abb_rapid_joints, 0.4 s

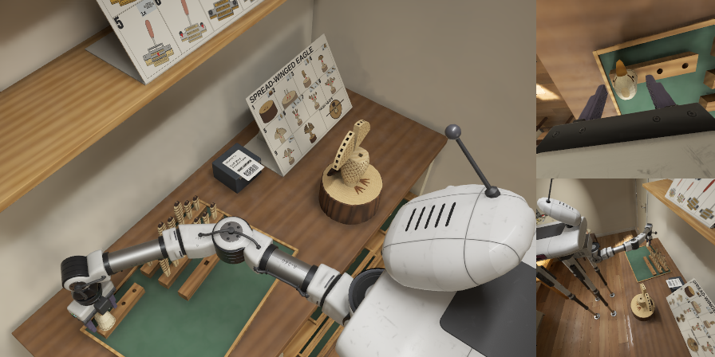R joints 0 93 -96 55 -83 87 -131, 831 313 924, -1 0 -100, 11 -99 0, 66. Torso joints 669. Base. Camera 118 504 2209, 39 -49 -78, -79 -61 -1
MoveAbsJ [-0.3,93.1,-96.4,55.4,-83.5,86.9,-130.7], vmax, fine, tool0;
g_MoveTo 66.4;
Set_torso [669.4];
Set_base [0.0,0.0,0.0];

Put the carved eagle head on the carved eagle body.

MoveAbsJ [-0.3,92.3,-96.8,55.5,-83.9,86.0,-130.6], vmax, fine, tool0;
g_MoveTo 26.4;
Set_base [0.0,-0.1,0.0];
